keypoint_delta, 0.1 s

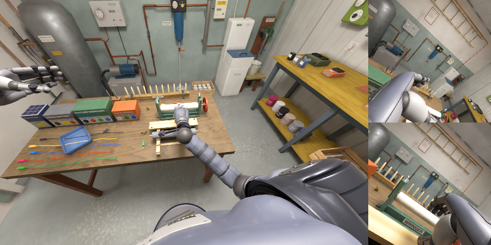R -36 536 494, -7 79 61, -10 -61 78, 60, tips 15 9 124, 21 84 125, 4 84 126, -12 85 122, -28 87 109. L -368 182 308, 89 20 41, 42 -3 -90, 96, tips 15 12 123, 21 -106 124, 4 -106 125, -13 -107 122, -28 -104 102. Base. Camera 665, 0 77 64, 100 0 0

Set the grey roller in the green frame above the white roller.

R484499454501504490502503500t500499500i500500500m500500500r500500500l500500500 L500500500501500500501500500 B500500500
